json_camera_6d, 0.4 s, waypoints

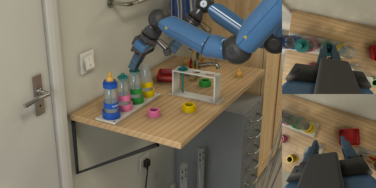R 136 -197 1983, -56 76 33, 3 -37 93, 65. L -26 -110 1821, -40 72 57, 53 -33 78, 15. Base. Camera 731, -2 -93 -37
{"right": {"position": [0.136, -0.197, 1.983], "rotation": [-0.830, -0.526, -0.183, 0.031, -0.372, 0.928], "gripper": 0.065}, "left": {"position": [-0.026, -0.110, 1.821], "rotation": [-0.746, -0.617, 0.248, 0.530, -0.326, 0.783], "gripper": 0.015}, "base": [0.000, 0.000, 0.000]}

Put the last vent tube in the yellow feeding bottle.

{"right": {"position": [0.135, -0.197, 1.983], "rotation": [-0.830, -0.526, -0.183, 0.031, -0.372, 0.928], "gripper": 0.065}, "left": {"position": [-0.026, -0.110, 1.821], "rotation": [-0.739, -0.624, 0.255, 0.540, -0.322, 0.777], "gripper": 0.029}, "base": [0.000, 0.000, 0.000]}
